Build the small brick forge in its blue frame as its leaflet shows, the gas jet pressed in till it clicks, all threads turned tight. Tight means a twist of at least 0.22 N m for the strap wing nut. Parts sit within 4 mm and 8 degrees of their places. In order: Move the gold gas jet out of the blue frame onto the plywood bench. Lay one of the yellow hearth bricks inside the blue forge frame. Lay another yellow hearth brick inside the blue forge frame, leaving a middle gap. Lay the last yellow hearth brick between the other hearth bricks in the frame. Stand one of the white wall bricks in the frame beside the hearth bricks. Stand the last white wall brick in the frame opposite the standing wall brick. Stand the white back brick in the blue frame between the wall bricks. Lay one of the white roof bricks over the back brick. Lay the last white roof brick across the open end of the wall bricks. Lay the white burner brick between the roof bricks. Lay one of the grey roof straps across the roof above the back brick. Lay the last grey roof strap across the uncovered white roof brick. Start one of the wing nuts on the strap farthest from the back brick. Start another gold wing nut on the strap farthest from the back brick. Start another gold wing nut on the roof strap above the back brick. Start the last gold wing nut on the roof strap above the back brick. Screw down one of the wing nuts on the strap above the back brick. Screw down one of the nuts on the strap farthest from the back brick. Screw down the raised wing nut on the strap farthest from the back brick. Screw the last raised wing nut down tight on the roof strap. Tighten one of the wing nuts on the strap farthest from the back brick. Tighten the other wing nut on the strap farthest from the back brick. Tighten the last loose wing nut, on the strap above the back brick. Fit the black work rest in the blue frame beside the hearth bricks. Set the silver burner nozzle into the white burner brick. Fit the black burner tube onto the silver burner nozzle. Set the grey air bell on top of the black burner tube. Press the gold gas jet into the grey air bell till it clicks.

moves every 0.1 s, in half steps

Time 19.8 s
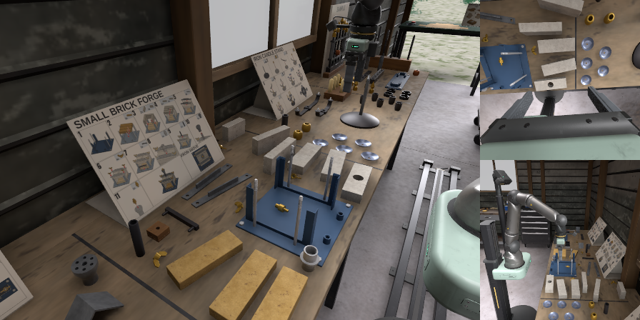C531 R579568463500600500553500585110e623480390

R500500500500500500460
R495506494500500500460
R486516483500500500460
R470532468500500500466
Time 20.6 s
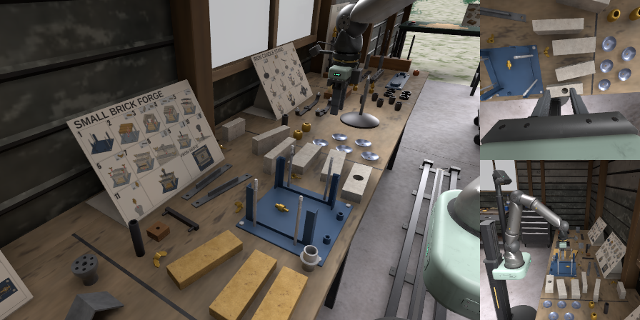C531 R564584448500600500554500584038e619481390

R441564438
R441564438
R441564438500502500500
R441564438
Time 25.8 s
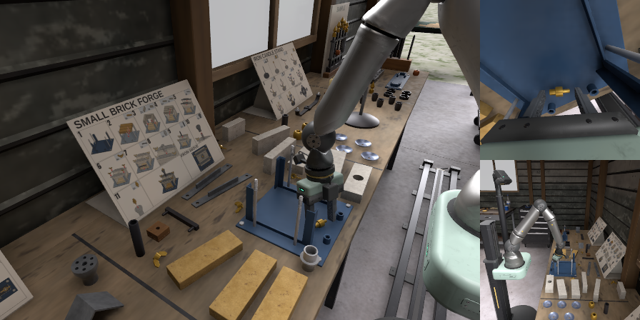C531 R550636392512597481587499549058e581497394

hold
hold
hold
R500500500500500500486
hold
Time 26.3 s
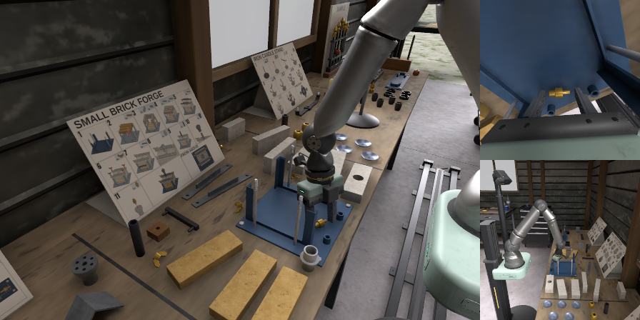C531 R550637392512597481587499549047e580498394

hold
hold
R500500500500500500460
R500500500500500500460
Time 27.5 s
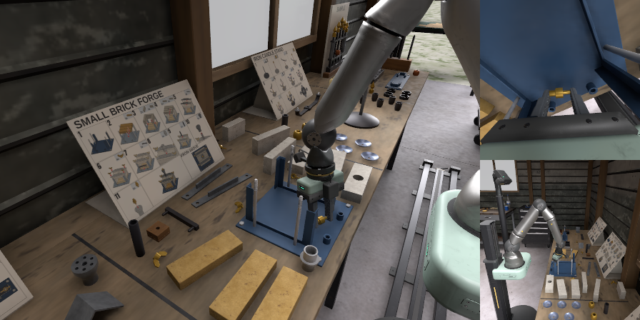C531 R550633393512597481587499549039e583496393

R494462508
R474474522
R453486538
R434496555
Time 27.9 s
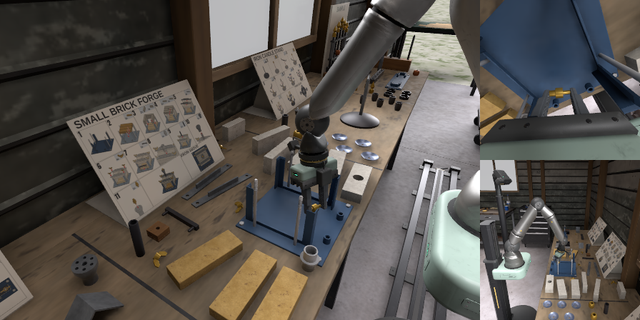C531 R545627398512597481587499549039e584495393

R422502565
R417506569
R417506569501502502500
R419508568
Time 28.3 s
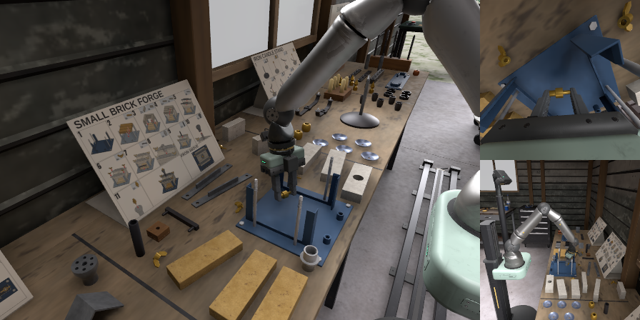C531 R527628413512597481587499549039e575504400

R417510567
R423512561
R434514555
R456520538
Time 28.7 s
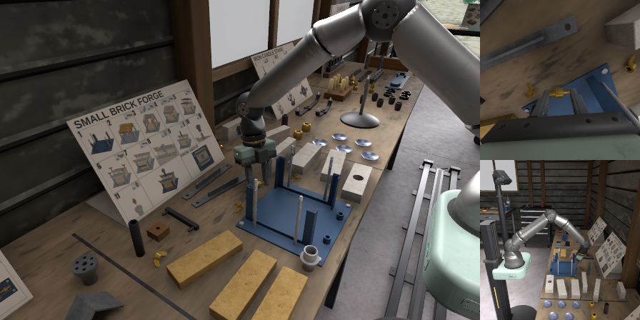C531 R510631426512597481587499549039e566517406

R477526520
R492528507
R498528501
R502522499
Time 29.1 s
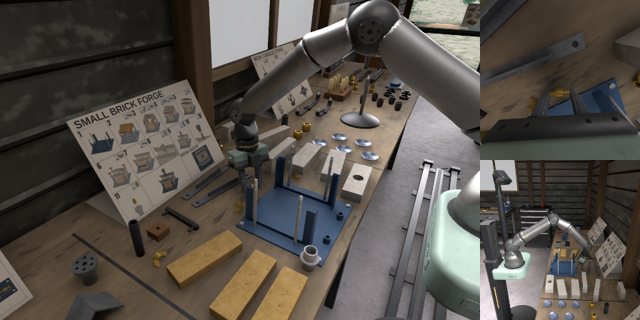C531 R507637429512597481587499548039e563522409

R500512500
R500506500
hold
hold
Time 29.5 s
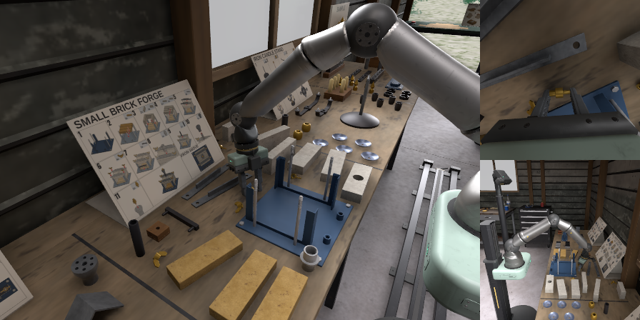C531 R507639429512597481587499548039e562523409

R502500499500500500514
hold
hold
hold
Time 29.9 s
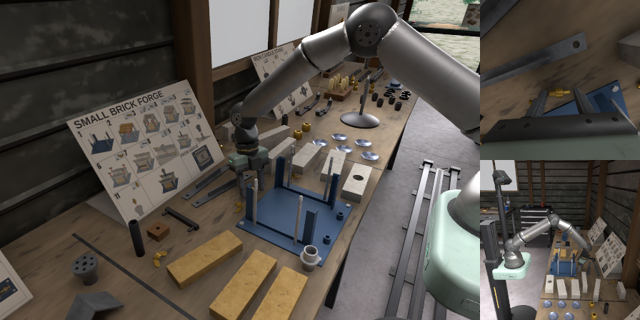C531 R507639429512597481587499548053e562523409

R500498500
R500484500
R500466500
R500438500
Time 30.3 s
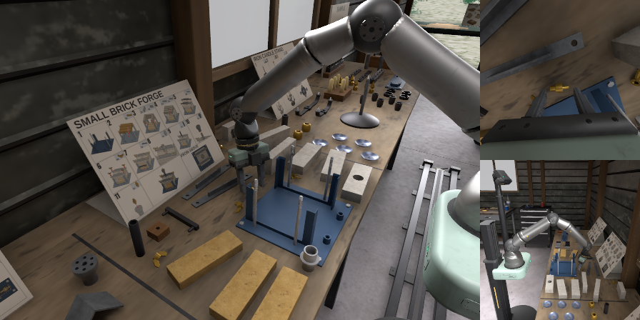C531 R507633429512597481587499548053e563521408

R498414501
R500400500
R499400496499502498522
R493402482499512498500
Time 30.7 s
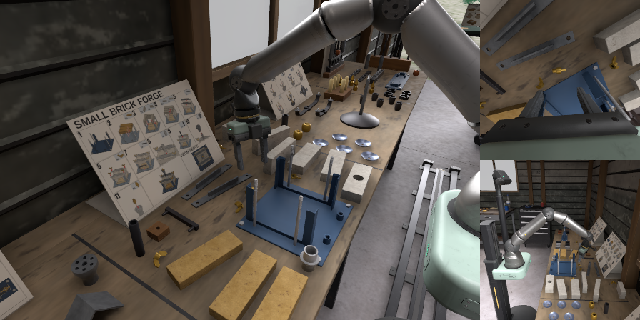C531 R507614428512597481588499548067e570511405

R484410466500522500500
R474432443503534500500
R466456424502546499500
R462478417502552499500
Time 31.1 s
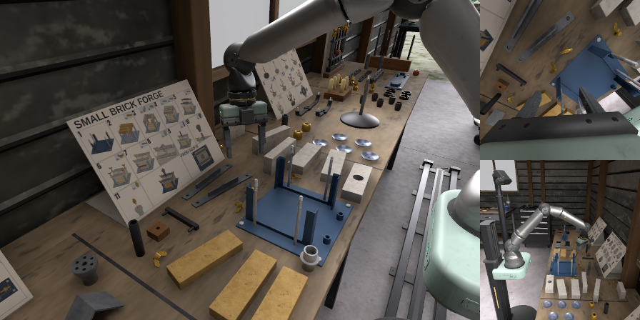C531 R502599417507598479597498524075e573504396

R463492415503552500500
R463500415501552502500
R462500417501552502500
R462500417503552500500
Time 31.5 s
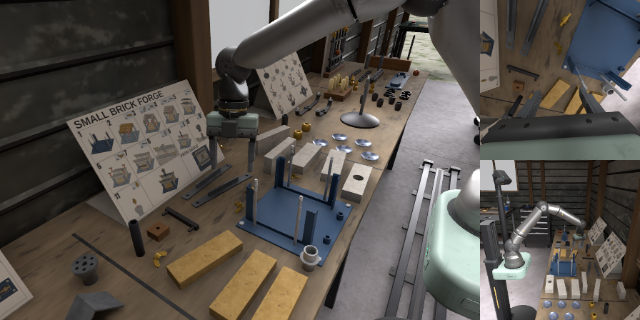C531 R492598396497598480598499479075e573502385

R462500417503554500500
R463504418501554502500
R464510420501552502500
R466528421503550500500
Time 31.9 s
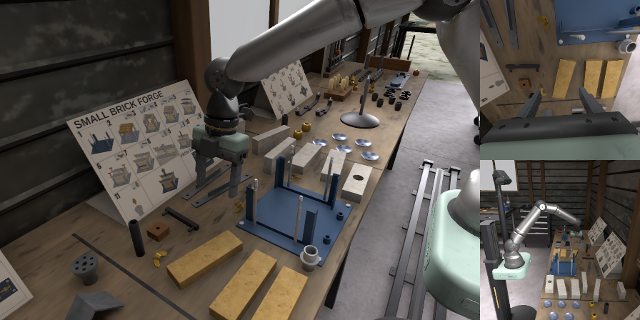C531 R484599377490598485581500442075e571502374

R468550427502546499500
R475572444500536500500
R484584466501524502500
R493578482501512502500
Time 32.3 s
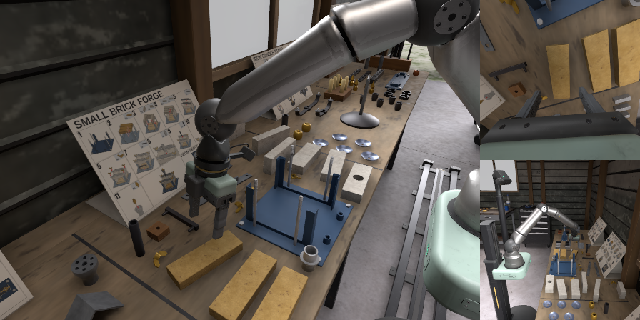C531 R479616367487598489565500424075e564509364

R498560494
R500536500
R500518500
R500506500
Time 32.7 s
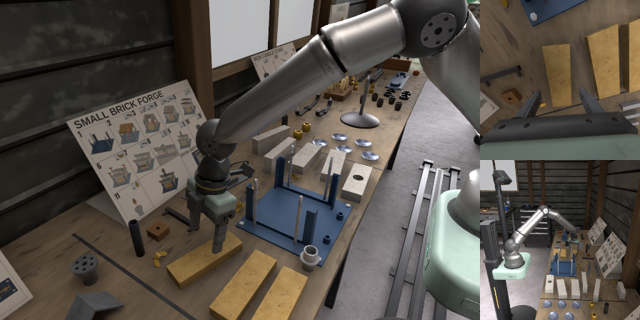C531 R479622366486598489565500424075e561513364

hold
hold
R500500500
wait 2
R500512500
R500524500
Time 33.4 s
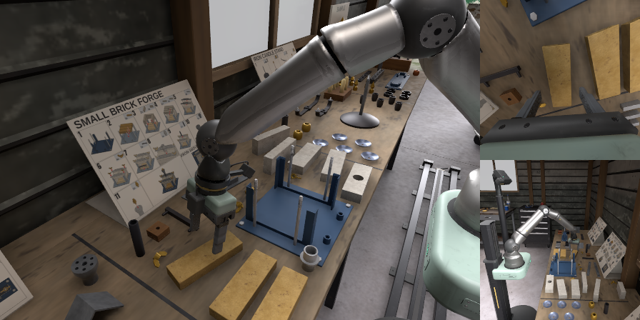C531 R479623366486598489565501424075e561514364

R501540502
R501548502499500498500
R500546500
R500536500
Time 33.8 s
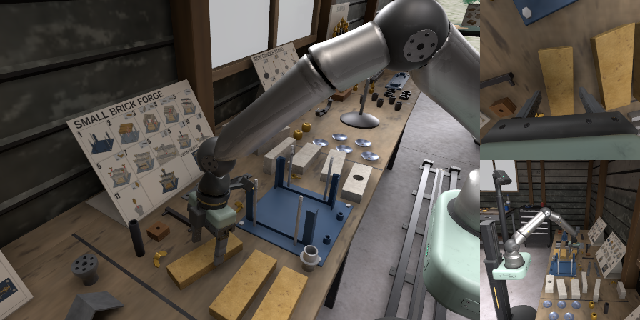C531 R479632367487598488565499424075e557519364

R500522500
R500512500
hold
hold
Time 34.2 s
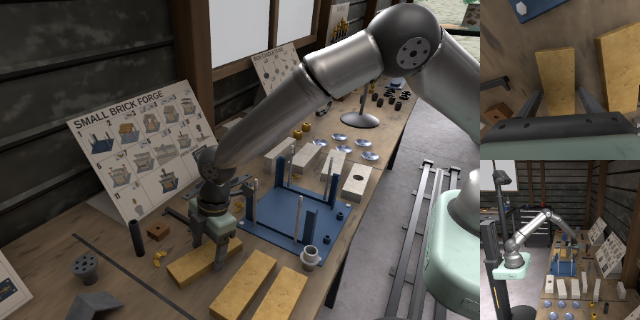C531 R479637366487598488565499424075e556520364

R500500500500500500486
hold
hold
hold
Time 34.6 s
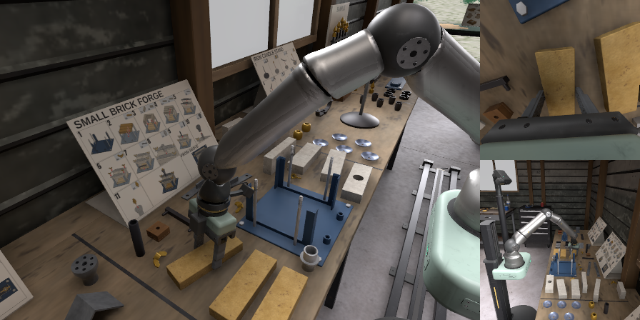C531 R479637366487598488565499424061e556520364

R500500500500500500460
R500500500500500500460
R500500500500500500490
R500500500500500500490
R500500500500500500490
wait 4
R500482500
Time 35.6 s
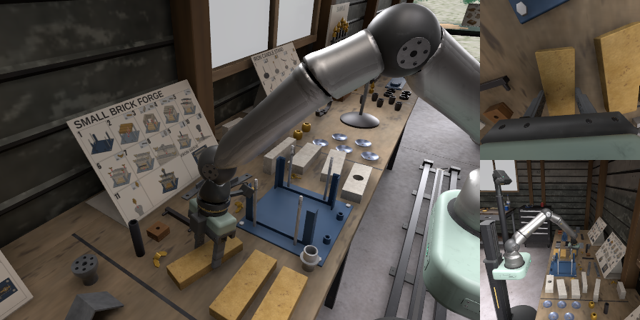C531 R479637366487598488565500424056e556520364

R500460500
R498426501
R500400500
R500388500
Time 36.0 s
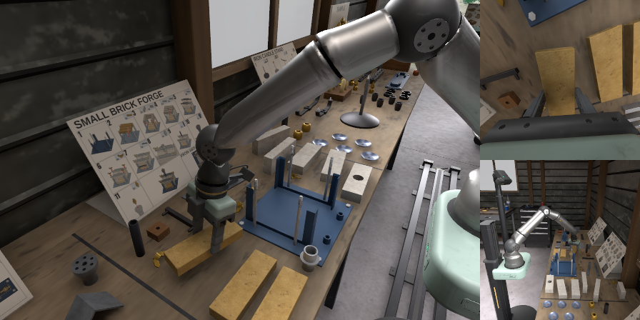C531 R479622366487598488565499424056e561513364

R500388500
R501396504
R512406514500498500500
R532436536500494500500
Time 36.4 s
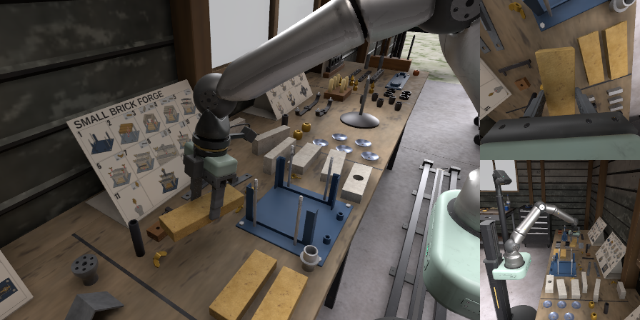C531 R480602367487599488565500424056e570504364

R553466560502490499500
R566484575502488499500
R571488581502486499500
R572490583502486499500
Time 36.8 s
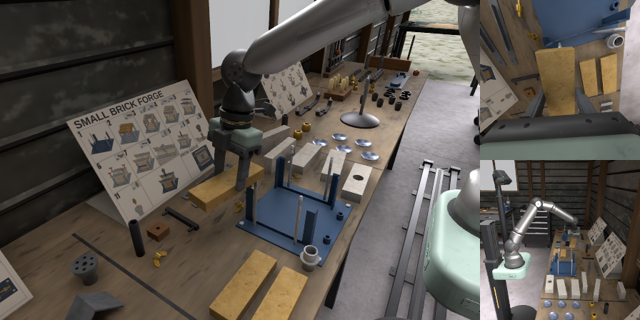C531 R494595383489599488572500431056e579496371

R572492583502486499500
R574492582502486499500
R572490580502486499500
R571490581502488499500
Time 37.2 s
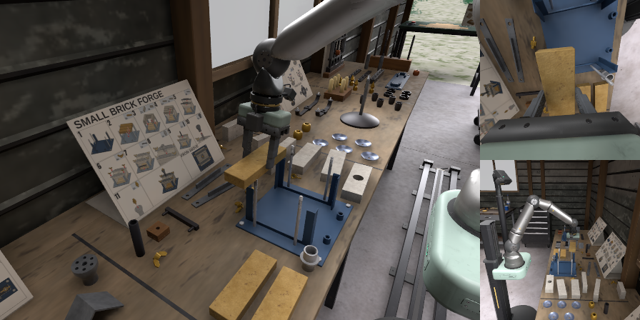C531 R510594402491599488579500439056e588490379

R567496577500488497500
R549520556500490497500
R529544533
R512554514500498500500
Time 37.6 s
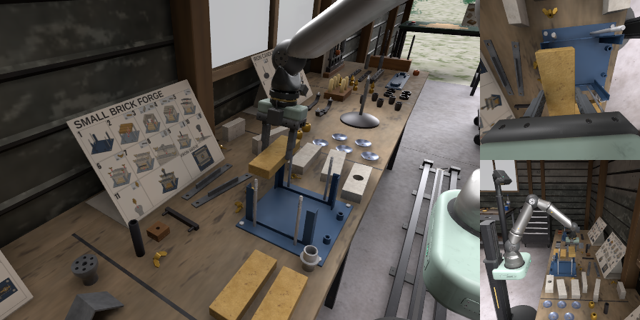C531 R521597414493599488583499445056e590489384

R504552505
R500538500
R499518498
R502504499
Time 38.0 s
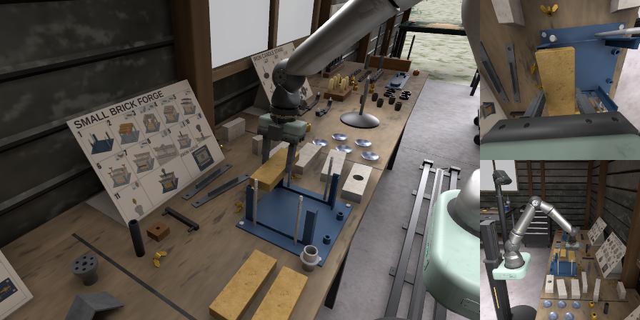C531 R522607415493599488584499445056e586492385

hold
R500498500
hold
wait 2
R501502502
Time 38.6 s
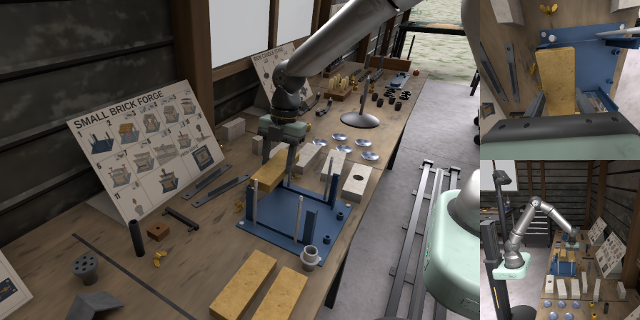C531 R522608415493599488584499445056e586492386

R501508502501500502500
R500508500
R499504498
R499500498
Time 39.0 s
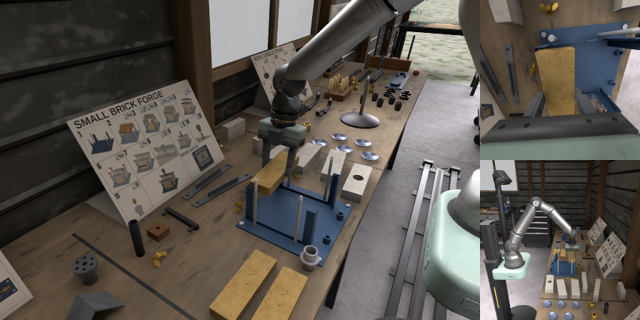C531 R522610415492599489584500445056e585493386

R497498497
R499498498498500501500
R500502500497500503500
R500504500494500502500
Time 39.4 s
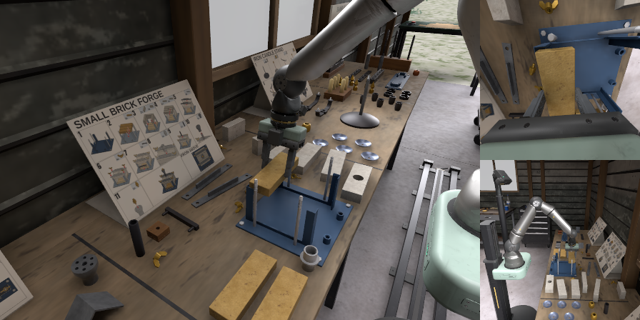C531 R521610414491599488584500445056e585493386

R501508502
R501520502
R502534499
R500548500
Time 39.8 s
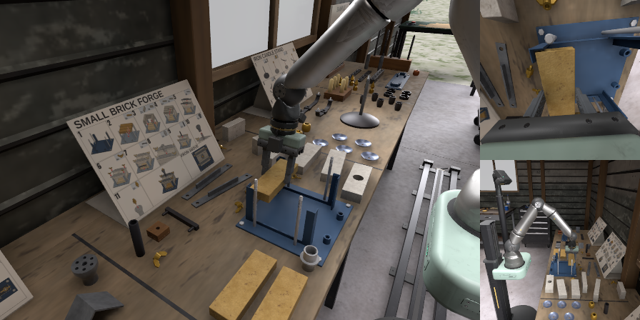C531 R521617414491599486584500445056e582495388

R498560501
R500566500
R501562502
R501546502
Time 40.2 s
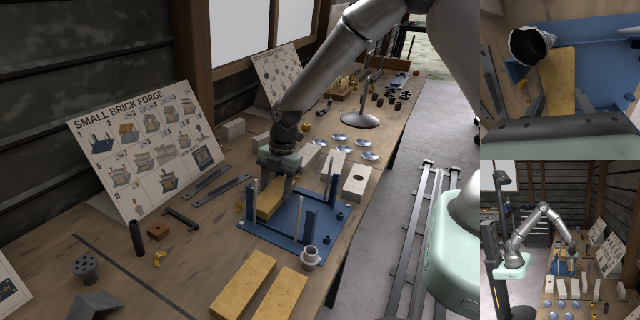C531 R521631415491599486584500445056e575502393

R498530501
R498518501
R498510501
R498502501
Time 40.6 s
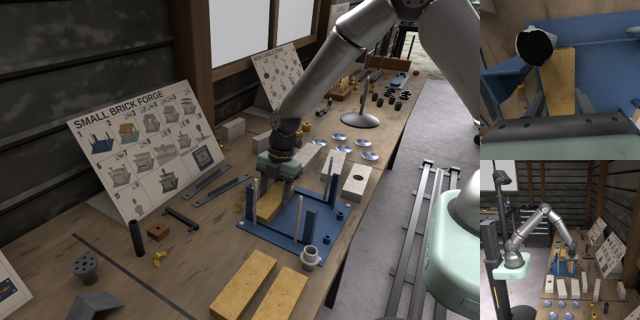C531 R521635415491599486583500445056e572505394

hold
hold
R498504501501500502510
hold
hold
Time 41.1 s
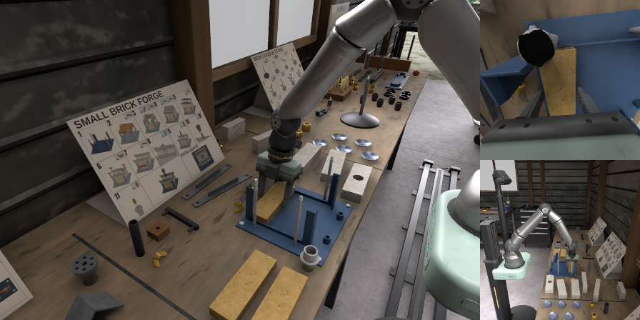C531 R521636415490599486583500445066e572505394

hold
R502490499
R500474500
R500448500
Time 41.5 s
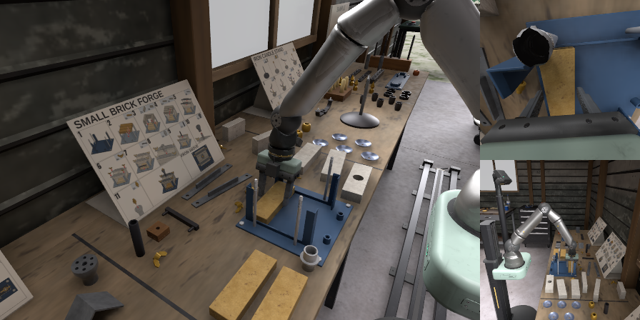C531 R521634415490599486583500445066e573503394

R500418500
R502400499
R500394500
R498402494
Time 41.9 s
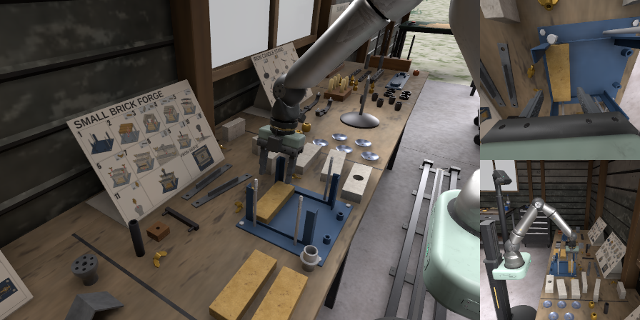C531 R521615415490599486583501445066e584494388

R494416481
R488442455499500498500
R477472425
R470492404
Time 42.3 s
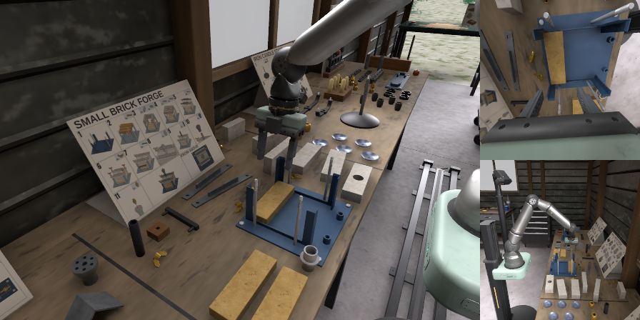C531 R518599405491599486583500445066e590489381

R469496397
R470498396
R469498394
R470498396
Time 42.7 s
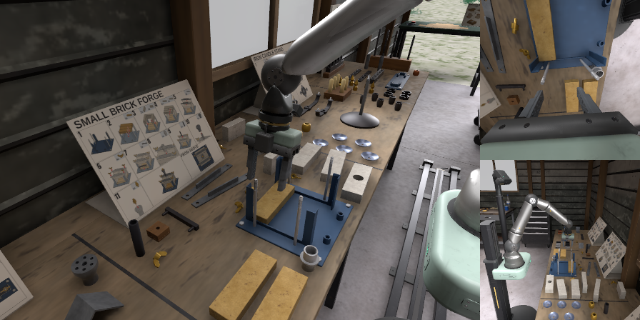C531 R511598382491599486583500445066e589489373

R470498396
R469498397
R469498397
R474510409
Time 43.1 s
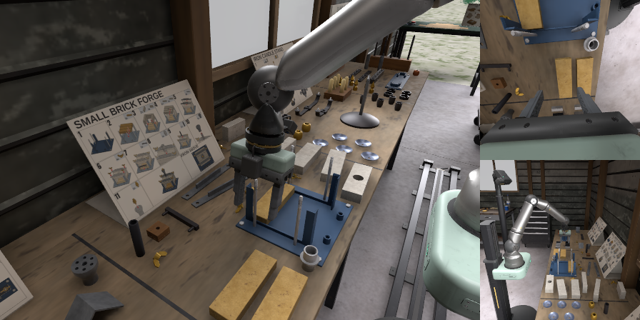C531 R504598359491599486583500445066e586491365

R481528429
R487556458
R494584484
R499590496
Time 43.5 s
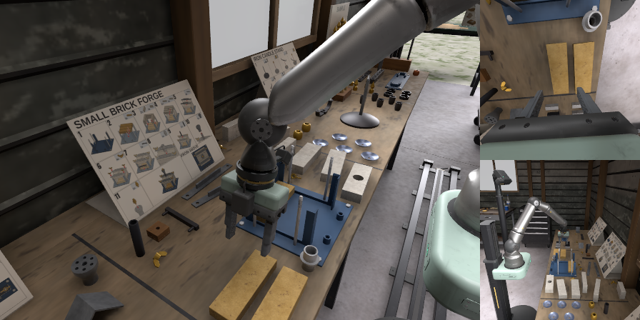C531 R501610348491599486583500445066e579497360

R500574500
R501550502
R501528502
R500512500
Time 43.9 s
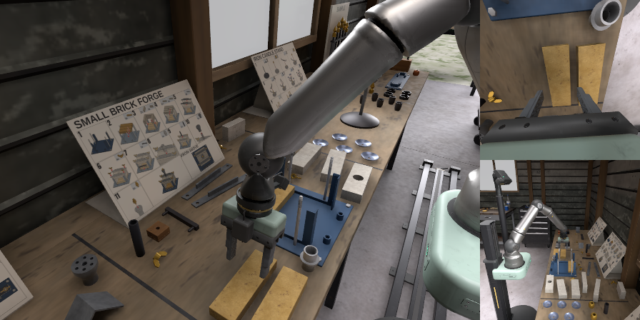C531 R502622348491599486583500445066e573502359

R500504500
hold
hold
hold
hold
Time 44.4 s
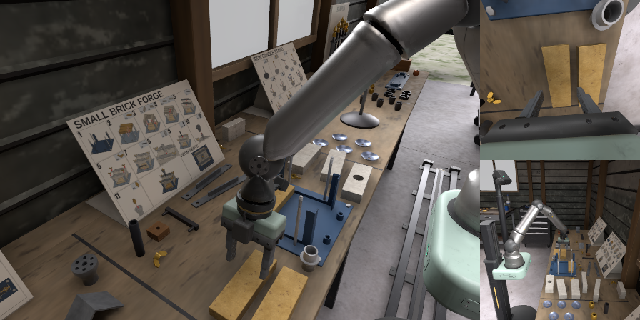C531 R502623348491599486583500445066e572502359

R500510500
R500524500
R498540501
R498550501
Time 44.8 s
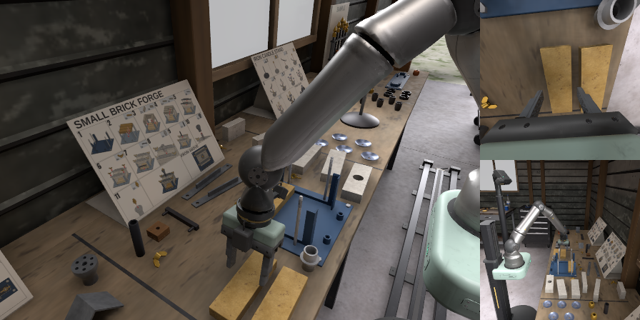C531 R501629349491599486583500445066e570505359

R498544501
R500534500
R500522500
R500512500498500501500
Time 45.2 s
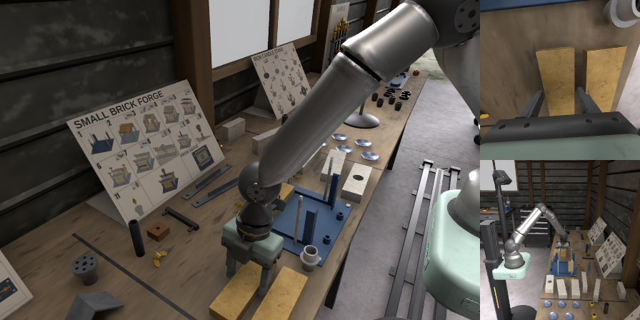C531 R501636349491599486583500445066e565509359

R500506500
hold
hold
R500500500500500500495
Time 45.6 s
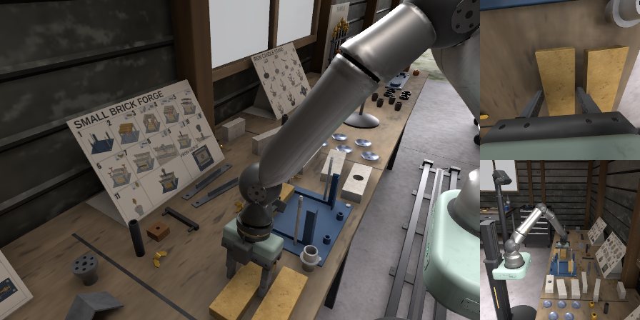C531 R501637349490598485583500445066e565509360

hold
hold
hold
R500500500500500500460
R500500500500500500460
